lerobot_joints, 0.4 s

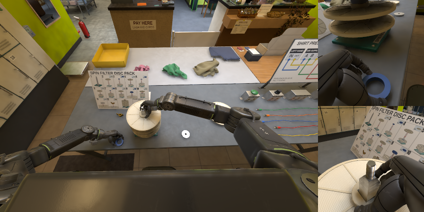R joints 52 26 -80 97 59 -36 44, 446 88 191, -32 48 -82, 83 56 0, 33, tips 13 8 105, 12 69 105, 5 38 53, -9 36 47, -18 35 43. L joints 19 57 -65 74 133 -46 -67, 328 265 16, -42 -40 -82, -69 72 0, 29, tips 13 -10 104, 12 -67 105, 5 -37 56, -8 -34 50, -18 -34 45. Torso joints 903. Base. Head -1 56. Camera 125 0 741, 56 -1 -83, -2 -100 0
{"right_j1.pos": 51.5, "right_j2.pos": 26.4, "right_j3.pos": -80.4, "right_j4.pos": 96.6, "right_j5.pos": 58.8, "right_j6.pos": -36.1, "right_j7.pos": 44.2, "right_grip.pos": 41, "right_thumb_x.pos": 13.0, "right_thumb_y.pos": 7.7, "right_thumb_z.pos": 104.5, "right_index_x.pos": 12.5, "right_index_y.pos": 69.1, "right_index_z.pos": 105.2, "right_middle_x.pos": 5.2, "right_middle_y.pos": 38.1, "right_middle_z.pos": 52.9, "right_ring_x.pos": -8.6, "right_ring_y.pos": 35.9, "right_ring_z.pos": 47.0, "right_little_x.pos": -18.0, "right_little_y.pos": 34.7, "right_little_z.pos": 42.7, "left_j1.pos": 18.8, "left_j2.pos": 56.8, "left_j3.pos": -64.6, "left_j4.pos": 73.5, "left_j5.pos": 133.2, "left_j6.pos": -46.1, "left_j7.pos": -67.4, "left_grip.pos": 36, "left_thumb_x.pos": 13.4, "left_thumb_y.pos": -10.3, "left_thumb_z.pos": 104.5, "left_index_x.pos": 12.3, "left_index_y.pos": -67.4, "left_index_z.pos": 105.2, "left_middle_x.pos": 5.3, "left_middle_y.pos": -36.6, "left_middle_z.pos": 55.5, "left_ring_x.pos": -8.5, "left_ring_y.pos": -33.7, "left_ring_z.pos": 50.2, "left_little_x.pos": -18.0, "left_little_y.pos": -33.7, "left_little_z.pos": 45.2, "t1.pos": 903.3, "forward.pos": 0.0, "left.pos": 0.0, "turn_left.pos": 0.0, "pan.pos": -0.9, "tilt.pos": 56.0}

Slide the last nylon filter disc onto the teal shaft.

{"right_j1.pos": 52.8, "right_j2.pos": 28.0, "right_j3.pos": -80.1, "right_j4.pos": 97.3, "right_j5.pos": 61.5, "right_j6.pos": -36.4, "right_j7.pos": 42.7, "right_grip.pos": 47, "right_thumb_x.pos": 12.9, "right_thumb_y.pos": 4.7, "right_thumb_z.pos": 104.6, "right_index_x.pos": 12.3, "right_index_y.pos": 73.4, "right_index_z.pos": 105.2, "right_middle_x.pos": 5.2, "right_middle_y.pos": 37.7, "right_middle_z.pos": 52.9, "right_ring_x.pos": -8.9, "right_ring_y.pos": 35.3, "right_ring_z.pos": 47.5, "right_little_x.pos": -17.7, "right_little_y.pos": 34.7, "right_little_z.pos": 42.8, "left_j1.pos": 21.4, "left_j2.pos": 69.6, "left_j3.pos": -64.5, "left_j4.pos": 92.4, "left_j5.pos": 131.3, "left_j6.pos": -43.1, "left_j7.pos": -56.0, "left_grip.pos": 18, "left_thumb_x.pos": 13.7, "left_thumb_y.pos": -27.6, "left_thumb_z.pos": 101.7, "left_index_x.pos": 14.1, "left_index_y.pos": -49.7, "left_index_z.pos": 102.4, "left_middle_x.pos": 5.4, "left_middle_y.pos": -37.7, "left_middle_z.pos": 52.3, "left_ring_x.pos": -8.5, "left_ring_y.pos": -35.4, "left_ring_z.pos": 47.1, "left_little_x.pos": -18.0, "left_little_y.pos": -34.6, "left_little_z.pos": 43.8, "t1.pos": 903.5, "forward.pos": 0.1, "left.pos": 0.0, "turn_left.pos": 0.0, "pan.pos": -0.9, "tilt.pos": 55.9}
